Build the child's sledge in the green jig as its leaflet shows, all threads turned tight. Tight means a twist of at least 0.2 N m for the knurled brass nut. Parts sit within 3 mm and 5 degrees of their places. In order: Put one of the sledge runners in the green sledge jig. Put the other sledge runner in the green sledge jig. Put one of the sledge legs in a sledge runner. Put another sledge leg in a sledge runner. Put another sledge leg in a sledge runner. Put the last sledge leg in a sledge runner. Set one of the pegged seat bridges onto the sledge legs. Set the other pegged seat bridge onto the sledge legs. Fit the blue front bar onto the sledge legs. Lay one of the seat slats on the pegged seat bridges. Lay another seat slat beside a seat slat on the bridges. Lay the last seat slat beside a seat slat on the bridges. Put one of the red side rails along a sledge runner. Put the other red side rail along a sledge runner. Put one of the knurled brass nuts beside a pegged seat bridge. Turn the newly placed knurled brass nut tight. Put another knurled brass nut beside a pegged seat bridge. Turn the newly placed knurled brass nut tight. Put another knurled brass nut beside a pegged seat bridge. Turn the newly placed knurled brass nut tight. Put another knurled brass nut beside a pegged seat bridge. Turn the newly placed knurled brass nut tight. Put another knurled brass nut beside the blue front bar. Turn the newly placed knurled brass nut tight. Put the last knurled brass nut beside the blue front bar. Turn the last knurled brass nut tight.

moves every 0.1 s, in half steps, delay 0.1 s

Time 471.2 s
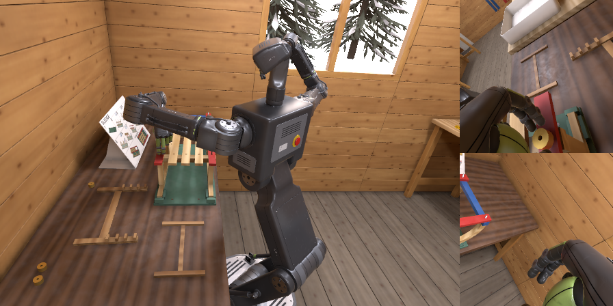C529 R556588622500600500441500581034t515522625i524571626m506572626r490540566l478539560e620597603 L434653523500600500465500594031t515476624i524430625m506430626r490459559l478459553e429589476

Lr500500503l500500502
L502500498500474500500r500500502l500500502
L502500496500430500500r500500502e494504478
L500500494500400500500r500500502
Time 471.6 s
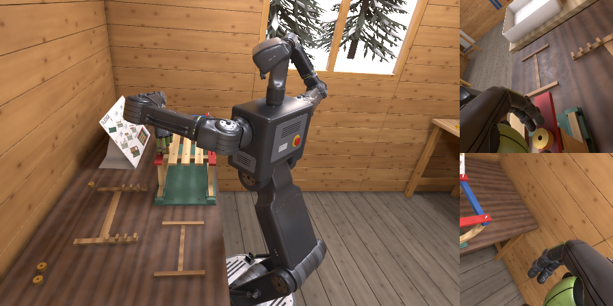C529 R556588622500600500441500581034t515522625i524571626m506572626r490540566l478539560e620597603 L435653523500600500458500591031t515476624i524430625m506430626r490459563l478460557e429590476

L498498494502390500500r500500502l501500502
L500498494502388498500e487508427
L502496496502388498500r500501501
L502496498502388500500l500501501e496498408
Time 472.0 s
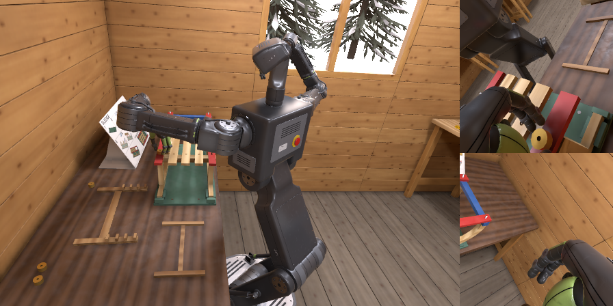C529 R555588622500600500441500581034t515522625i524571626m506572626r490540566l478539560e620597603 L435654523500600500407500535031t515476624i524430625m506430626r490459565l479460559e427592464

L502498496502388500500
L502496496502388500500e509496395
L502496498502388500500
L502496500504394500500e518490417
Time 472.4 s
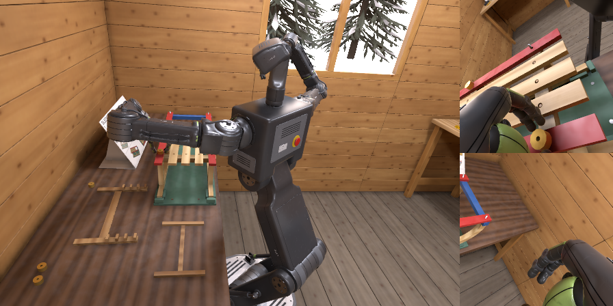C529 R556588622500600500441500581034t515522625i524571626m506572626r490540566l478539560e620597603 L435654523499600499410499456031t515476624i524430625m506430626r490460566l478461560e427591444

L502498500504406500500
L502498500502416500500e519476449
L502498500502422500500
L504496500502430500500
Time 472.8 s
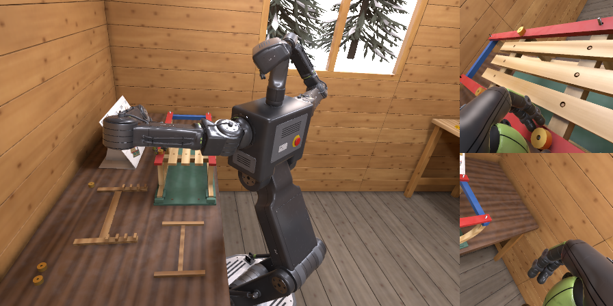C529 R556588622500600500441500581034t515522625i524571626m506572626r490540566l478539560e620597603 L435654523500600499462499408031t515476624i524430625m506430626r490460566l478461560e431588430

L504496498502434500500e507500483
L502498498500434500500e501514490
L500498500500430500500
L500498500502428500500
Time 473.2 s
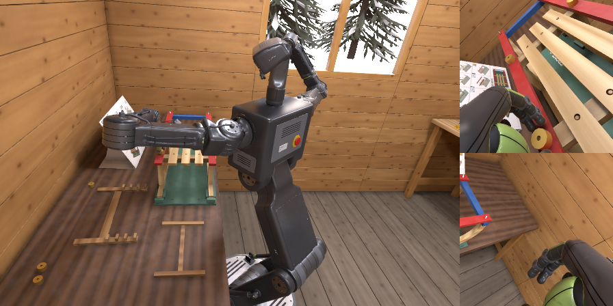C529 R556588622500600500441500581034t515522625i524571626m506572626r490540566l478539560e620597603 L435654523500600499511499401031t515476624i524430625m506430626r490460566l478461560e432587425

L500496502502424500500
L500498502502414500500
L500498502502404500500
L500498500502396500500e481480602
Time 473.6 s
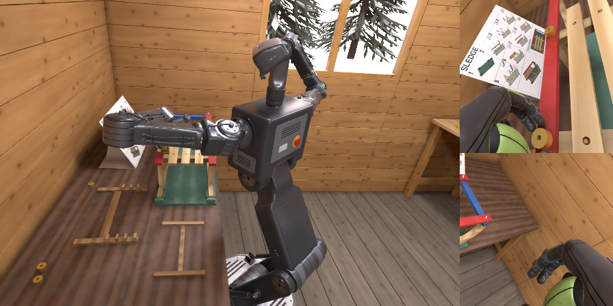C529 R555588622500600500441500581034t515522625i524571626m506572626r490540566l478539560e620597603 L435654523500600500563500422031t515476624i524430625m506430626r490460566l478461560e430587432

L500498500500392498500
L500498500498388498500e494482623
L502498498498386498500t500495500i500505500m500506500
L502498496498386500500e509496606
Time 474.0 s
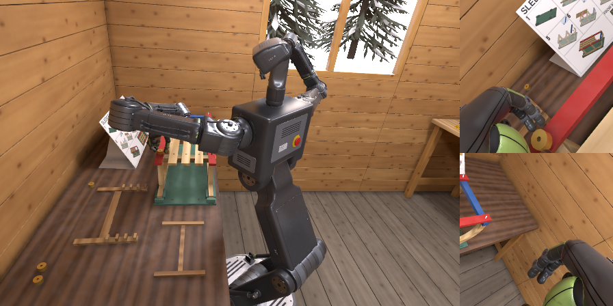C529 R556588622500600500441500581034t515522625i524571626m506572626r490540566l478539560e620597603 L435653524501600501599499490031t515476624i524430625m506430626r490460566l478461560e427584454

L502500496498394498500t500495500i500505500m500506500e518476589
L502498496498432498500t500495500i500505500
Li500504500m500501499
L502498496500496500500t500496499i499501499m500505498l501500499
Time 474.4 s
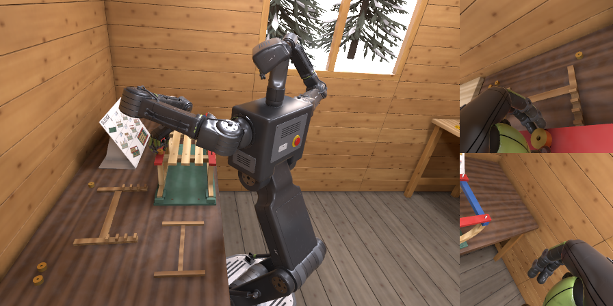C529 R556588622500600500441500581034t515522625i524571626m506572626r490540566l478539560e620597603 L434653524500600500583500556021t515471625i524436625m506433626r490460566l478461560e430581471

Lt501492497i499503498m500507497r500500497l501499498
Lt501490496i499504498l501500497
L502498498500508500500t500492498i499504499r500500497l501500497
L500498498500546500500t500493498r500500497l501500497e498488476
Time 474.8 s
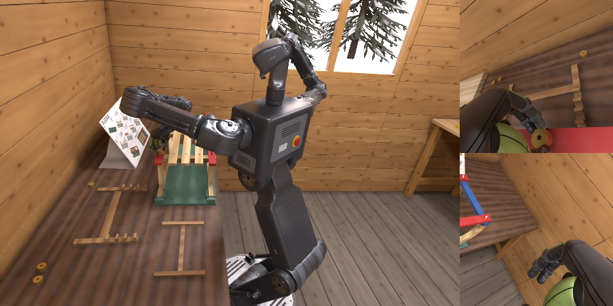C529 R556588622500600500441500581034t515522625i524571626m506572626r490540566l478539560e620597603 L435653524500600500582500557019t515470624i524436625m506434626r490460564l479461558e430581472

L500498498500586500500r500500497
L502498498500608500500r500500497l500500498
L502498496500612502500t500492498r500499497l500500498e495500402
L502496496500612502500t500490498i499504499l500500498
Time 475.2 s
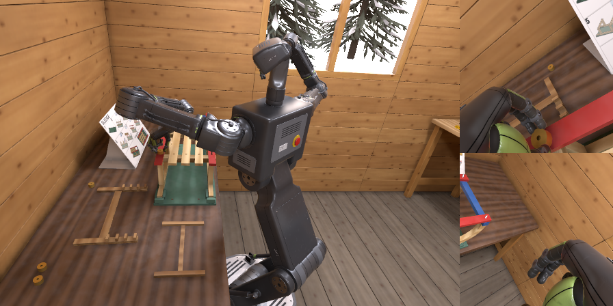C529 R556588622499600500441500581034t515522625i524571626m506572626r490540566l478539560e620597603 L435654524500600500600500508019t515470624i524436625m506435626r490460561l479461555e428580461

L502498498500610500500t500489497i499505499m500507498r500499497l500499498
L502498498500606500500r500499498e512522389
L502498496500600502500l500499499
L502498496500588502500r500499499l500499499
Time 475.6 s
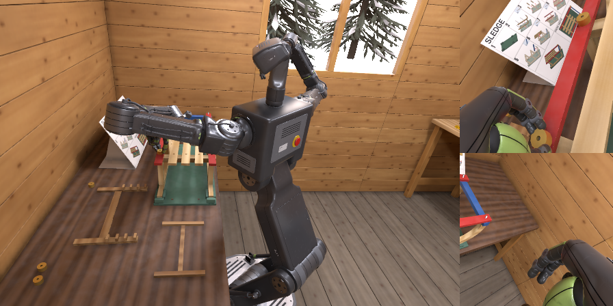C529 R555588622500600500441500581034t515522625i524571626m506572626r490540566l478539560e620597603 L435654524500600499575499433018t516469624i523437625m506435626r490459557l479460552e430582437

L500498496500576500500
L500498496500570498500e510498473
L500498498500568500500t498490497r499499499l500499499
L500498498502566500500e499518492
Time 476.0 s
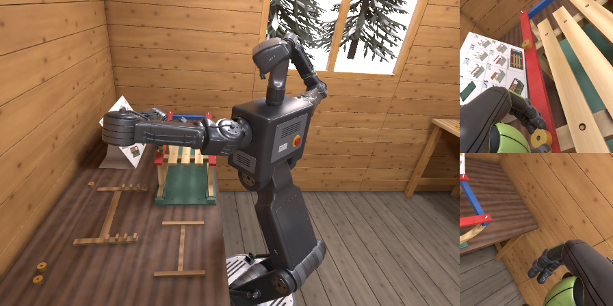C529 R555588622500600500441500581034t515522625i524571626m506572626r490540566l478539560e620597603 L435654523500600499524499403018t516469624i523437625m506435626r490458557l478459551e432584427

L500498496500564500500t498491497i500503499m500505498r500499499
L500498496500564500500t498490497i500503499m500506498
L500498498500572502500t498489497i500504499r500499500
L500498498500580502500
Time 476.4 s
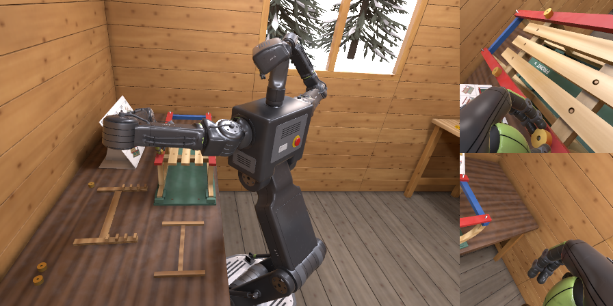C529 R556588622500600500441500581034t515522625i524571626m506572626r490540566l478539560e620597603 L435654523500600500477500403018t516469624i524437625m506435626r490457556l478458551e432588427

L500498498500588500500
L500498498498598500500
L502500498498608500500e480508594
L502500498498612500500
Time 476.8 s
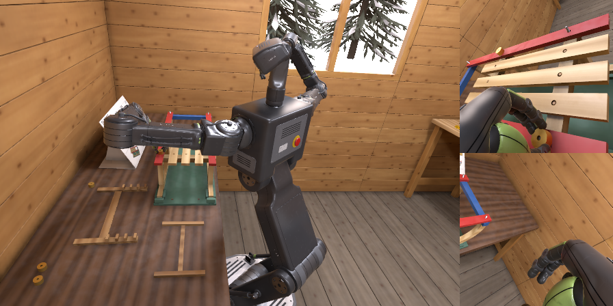C529 R555588622500600500441500581034t515522625i524571626m506572626r490540566l478539560e620597603 L435653523500600500424500435018t516469624i524437625m506435626r490457556l478458551e428591438

L502498498498614502500e493500605
L502498498498616502500
L502498498498614502500e507494598
L502500500498612502500
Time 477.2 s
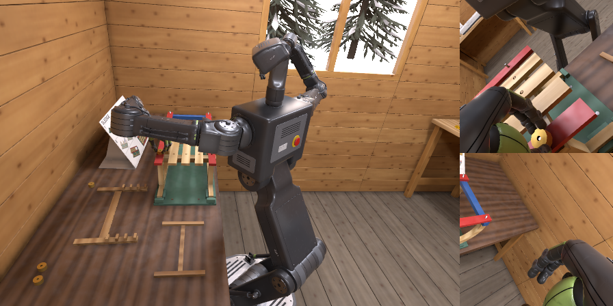C529 R555588622500600500441500581034t515522625i524571626m506572626r490540566l478539560e620597603 L434653523500600501401500512018t516470624i524437625m506435626r490457556l478458551e426592458

L502498500498614502500t498493498i500502499m500504498e514494581
L502498500496616502500t500498500i500501500m500501500
L502498500496600504500t500501500i500498500m500498500e513488549
L502498500498558504500t500503500i500496500m500496500
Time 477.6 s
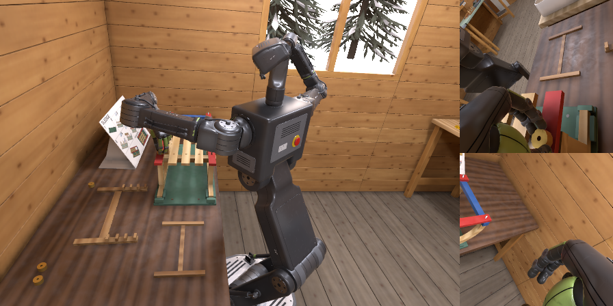C529 R555588622500600500441500581034t515522625i524571626m506572626r490540566l478539560e620597603 L434653523501600501441500581019t516470624i524437625m506435626r490457556l478458551e428591474

L502498498498522502500t499505500i500494500m500494500r500501501l500500501
Lt498505500i499495500m500496500r500502503l501502504
Lr500501503l500501503
Lt499501500i500499500r500502506l501502505
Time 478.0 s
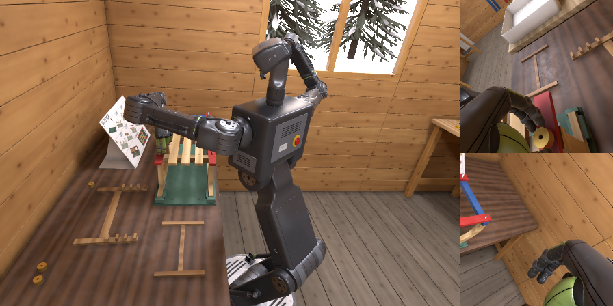C529 R556588622500600500441500581034t515522625i524571626m506572626r490540566l478539560e620597603 L435653524501600500464500593029t516475624i524431625m506430626r490458557l478459552e429590477

L500498496500498502500r500500504
L500498496500468500500r500501503l500500503
L500498496502424500500r500500502l500500502e492508472
L500500494502396500500r500500502
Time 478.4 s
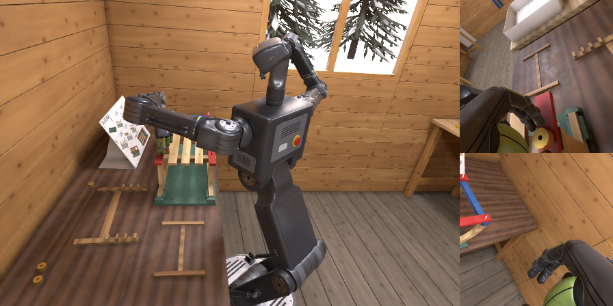C529 R556588622500600500441500581034t515522625i524571626m506572626r490540566l478539560e620597603 L435653523500600500456500590031t515476624i524430625m506430626r490459562l478461557e429590476

L500498494502388500500r500500502l501501502e488504437
L500498494500388498500r500500502l501500501
L502496496502386498500l501500501
L502498496502386500500e495500404
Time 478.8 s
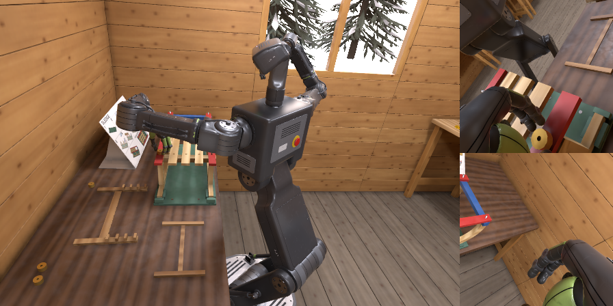C529 R555588622500600500441500581034t515522625i524571626m506572626r490540566l478539560e620598603 L434654523500600500405500532031t515476624i524430625m506430626r490459565l479461559e427591464

L502496496502388500500
L502496498502388500500
L502498498502388500500e515496405
L502496500504396500500
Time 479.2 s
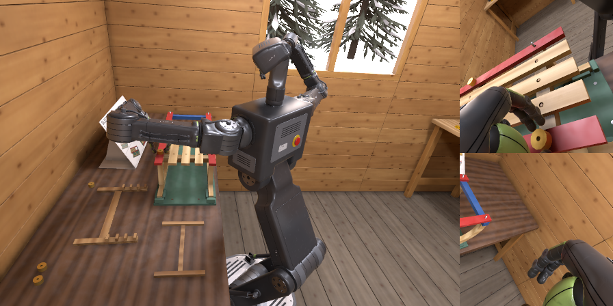C529 R556588622500600500441500581034t515522625i524571626m506572626r490540566l478539560e620597603 L435654523499600499412499452031t515476624i524430625m506430626r490459565l479461559e427592443

L504496500504408500500e520482436
L502498500502416500500
L502498500502424500500e516474465
L504498500502432500500
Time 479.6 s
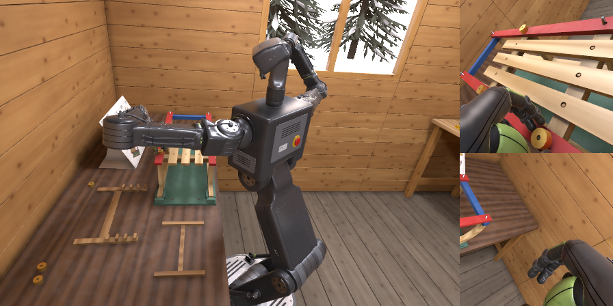C529 R556588622500600500441500581034t515522625i524571626m506572626r490540566l478539560e620597603 L435654523500600499465499406031t515476624i524430625m506430626r490459565l479461559e431588429

L504496500502434500500e505504484
L502496498502432498500
L500498498500430498500e496512504
L500498500500428500500
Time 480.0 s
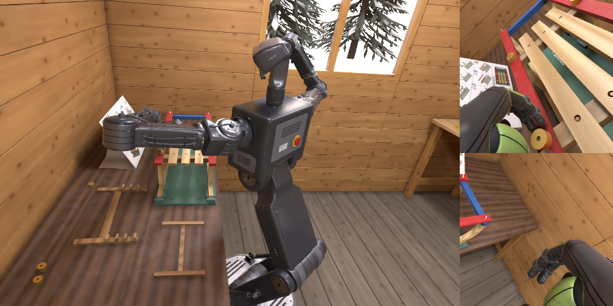C529 R556588622500600500441500581034t515522625i524571626m506572626r490540566l478539560e620597603 L435654523500600500514500401031t515476624i524430625m506430626r490459565l479461559e432587425

L500498502502422500500
L500496502502412500500
L500498502500402500500e480480590
L500498502500394500500
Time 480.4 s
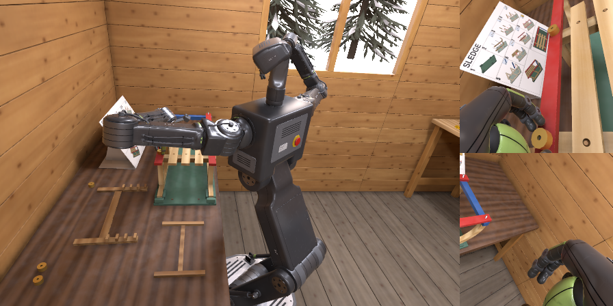C529 R555588622500600500441500581034t515522625i524571626m506572626r490540566l478539560e620597603 L435654523501600500566500425031t515476624i524430625m506430626r490459565l479461559e430588432

L500498500500388500500e488478623
L500498498500388500500
L500498496498388498500t500495500i500505500m500506500
L502500496498388498500e511488599
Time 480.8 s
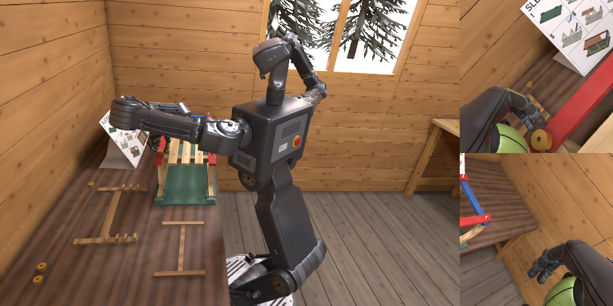C529 R556588622500600500441500581034t515522625i524571626m506572626r490540566l478539560e620597603 L435653524500600501600500494031t515476624i524430625m506430626r490459565l479461559e427584455

L502500496498402498500t500495500m500506500e518472583
L502498496498440500500t500495500i500505500m500505499
L502498496t500498500i500502500m500502499
Lt500496499m500505498
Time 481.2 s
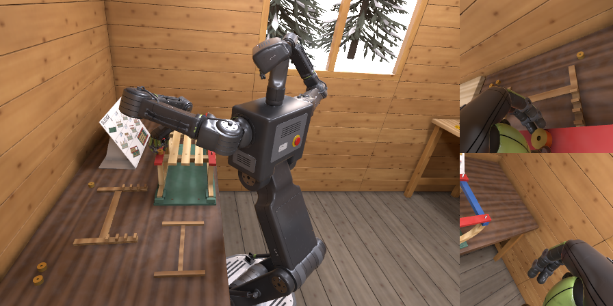C529 R556588622500600500441500581034t515522625i524571626m506572626r490540566l478539560e620597603 L434653524499600500582500557021t515471625i524436625m507434626r490459565l479461559e429581471

Lt500491497i499503499m499507497r500500497l500500498
L502498498500514498500
L502498498500554500500r500500497l501500497e498488470
L502498498500592500500t500491497i499504498m500507497r500500497
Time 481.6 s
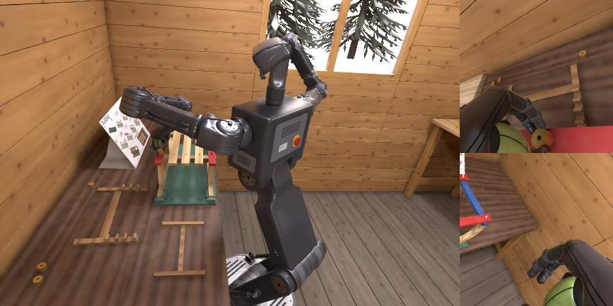C529 R556588622500600500441500581034t515522625i524571626m506572626r490540566l478539560e620597603 L435653524500600500584500554019t516469624i524436625m506435626r490459563l479461558e429581471

L502498496500610502500t500491497l501499498e492492412
L502498496502612502500t500490497m500508497r500500497l500500498
L502496498500612500500t499490497m500507498l500500498
L502496498500610500500r500499497l500500498e508518381
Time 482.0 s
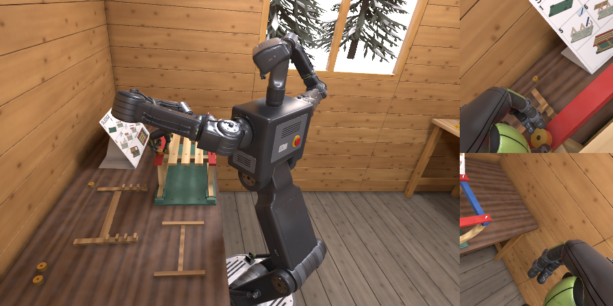C529 R556588622499600500441500581034t515522625i524571626m506572626r490540566l478539560e620597603 L435654524500600500599500483018t516469624i524437625m506435625r490459561l479460555e428580454

L502496496500606502500l500499498
L502498496502598502500
L500498498502586500500r500499498l500499498e518510437
L500498498500576500500
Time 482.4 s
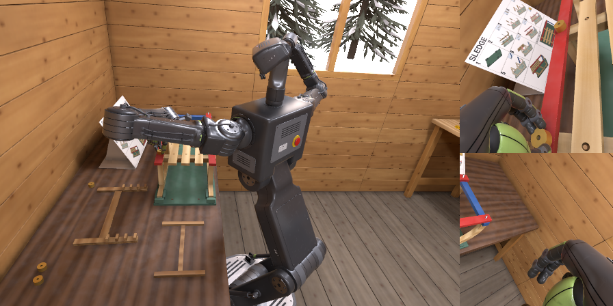C529 R555588622500600500441500581034t515522625i524571626m506572626r490540566l478539560e620597603 L435654523500600499559499419018t516469624i523437624m506435626r490459558l479460553e431585432

L500498498500570500500
L500498498500566500500t498490497r499499499l500499499
L500498498500564500500e497522492
L500498496500564502500t498492498i500503500m500506498
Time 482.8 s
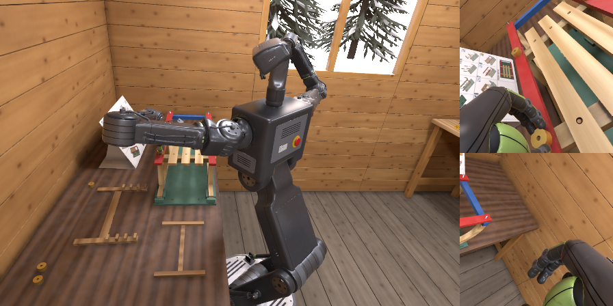C529 R555588622500600500441500581034t515522625i524571626m506572626r490540566l478539560e619597603 L435654523500600499510499401018t516470624i523437624m506436626r490458556l478459551e433585426

L500498496500566500500t498490498
L500498498500574500500t498490497i499504499m500507497
L502498498500580500500i499504499
L502498498500590500500t498489497
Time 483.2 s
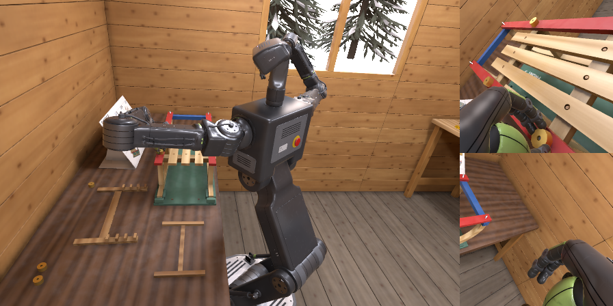C529 R556588622500600500441500581034t515522625i524571626m506572626r490540566l478539560e619598603 L435654523500600499462499408018t516470624i524437625m506436626r490457556l478458551e431589429

L500498498500600500500e479510580
L500498498500610500500
L502498498498614502500e487500605
L502500498498614502500
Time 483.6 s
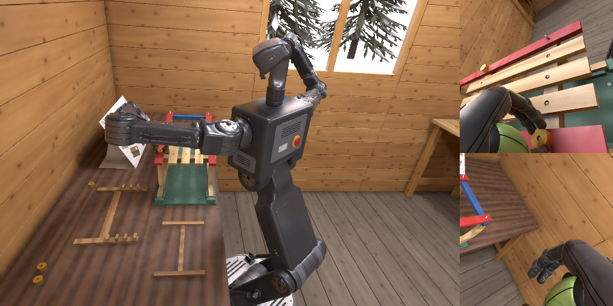C529 R555588622500600500441500581034t515522625i524571626m506572626r490540566l478539560e620597603 L435654523500600501411500455018t516469624i524437625m506435625r490457556l478458551e427592444

L502498498498614502500e501496604
L502498498498614502500
L502498500496614502500
L502498500496614502500t498494498i500502499m500503499e515492575
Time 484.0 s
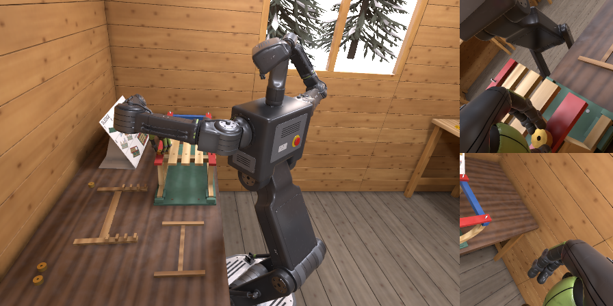C529 R555588622500600500441500581034t515522625i524571626m506572626r490540566l478539560e620597603 L434654523500600502407499536018t516470624i524437625m506436625r490457556l478458551e427592464

L502498500498614502500t500499500i500501500m500501500
L502498500498594502500t500502500i500498500m500498500e513482545
L502498498496550502500t500504500i500496500m500496500
Lt499504500i500496500m500495500
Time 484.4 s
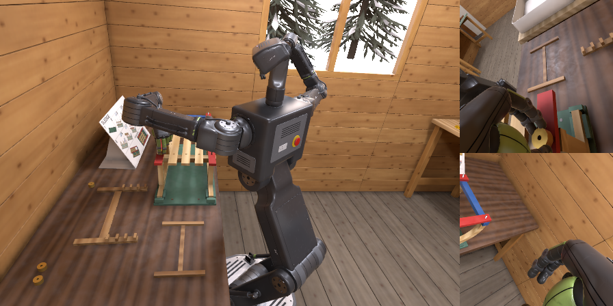C529 R556588622500600500441500581034t515522625i524571626m506572626r490540566l478539560e620597603 L434654523501600501458499591021t517471624i524436625m506435626r490457556l478458551e429589476

L500500496
Lt499502500i500498500r500501502l500501501
Li500498500r501503503l501503503
L500498496500496500500t499501500r500502506l500501504
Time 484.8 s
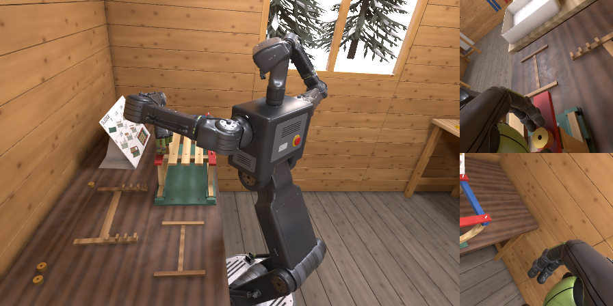C529 R556588622500600500441500581034t515522625i524571626m506572626r490540566l478539560e620597603 L434654523500600500464500593029t516475624i524432625m506430626r490458556l478458551e430589477

L502498496502460500500r500501504l501501503e497500488
L500498496502416500500l501500506
L500498494500392500500r500500502
L500498494500386500500r500500502e486510439
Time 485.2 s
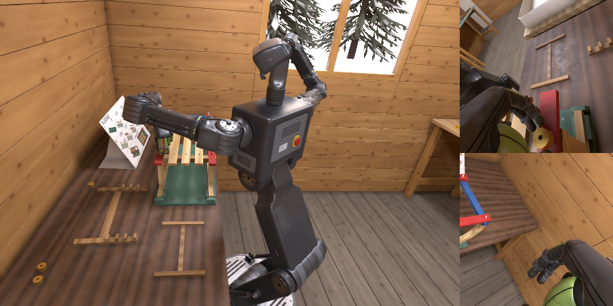C529 R556588622499600500441500581034t515522625i524571626m506572626r490540566l478539560e620597603 L435654523500600500438500579030t515476624i524431625m506430626r490460561l479460556e429589474

L500498494502388500500r500500502
L502498496502388498500r500500502e492500412
L504498496502388498500r500500502
L502496496502388500500r500500502e503498402
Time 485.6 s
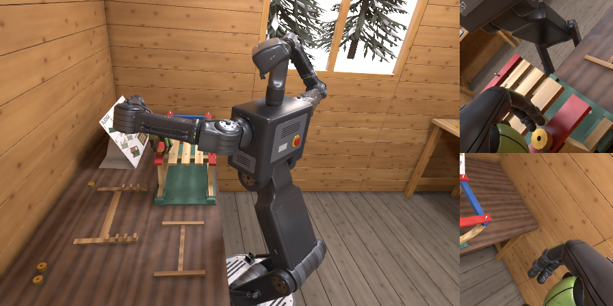C529 R555588622500600500441500581034t515522625i524571626m506572626r490540566l478539560e620597603 L435654523499600500400500507030t515476624i524431625m506430626r490460564l479460559e426591458

L502498498502388500500
L502498498502390500500e517490403
L502498498504400500500
L502496500504410500500e520480438
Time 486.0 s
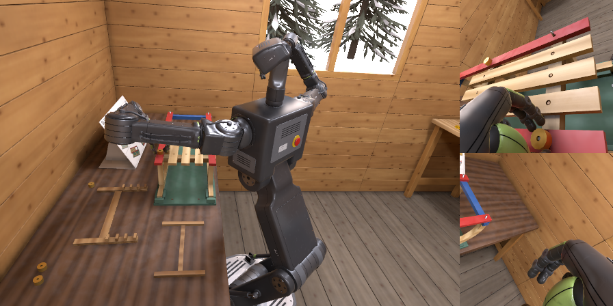C529 R556588622500600500441500581034t515522625i524571626m506572626r490540566l478539560e620597603 L435654523500600499427499432030t515476624i524431625m506430626r490460566l479460559e428590438

L502498500502418500500
L504496500502428500500
L504498500502434500500
L504498498500436500500e505496488
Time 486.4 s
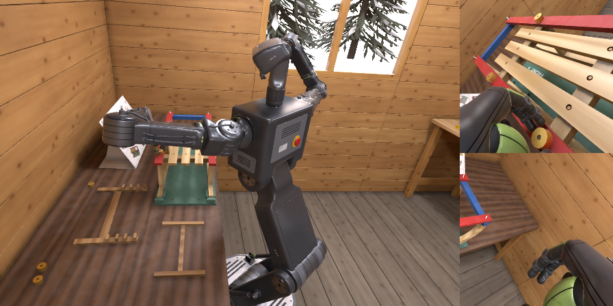C529 R556588622500600500441500581034t515522625i524571626m506572626r490540566l478539560e620597603 L435654523500600500480499402030t515476624i524431625m506430626r490460566l479460559e432586428

L502498498500434498500e499516492
L500498500502432500500e494528500
L500498500502430500500
L500496500502422500500
